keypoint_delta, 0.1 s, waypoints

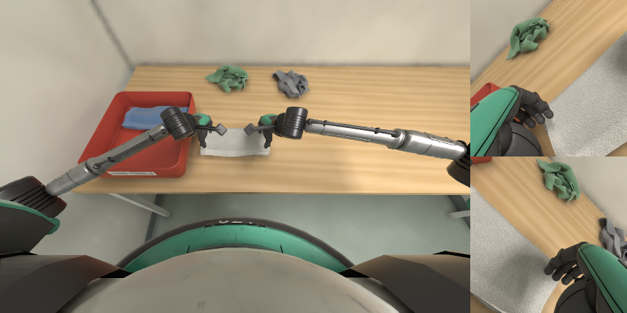R 109 481 353, 0 100 0, -15 0 99, 54, tips 15 12 124, 21 82 126, 4 81 125, -13 82 122, -28 84 109. L -108 480 355, 0 100 1, -15 1 -99, 54, tips 15 -12 125, 21 -81 126, 4 -82 126, -12 -82 122, -28 -84 109. Base. Head 0 57. Camera 1355, 0 87 49, 100 0 0

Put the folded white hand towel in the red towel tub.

R499501497499501505501501496t500500501i500499500m500500500r500499500l501499501 L501501497501501505499501496t500500500i500501500m500501500r500501500l500501500 B500500500 E504500
